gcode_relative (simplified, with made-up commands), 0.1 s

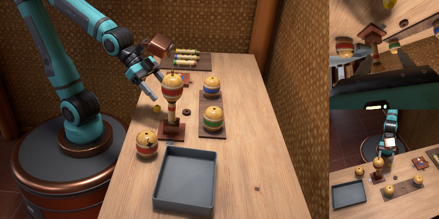R 390 -313 117, 57 -54 -62, 69 73 0, 72. Camera 280 -1140 616, 12 82 -56, 99 -15 0

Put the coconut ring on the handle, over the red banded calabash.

G91 G1 X15.4 Y9.2 Z-13.4 A0.3 B0.7 C2.0 S67.0
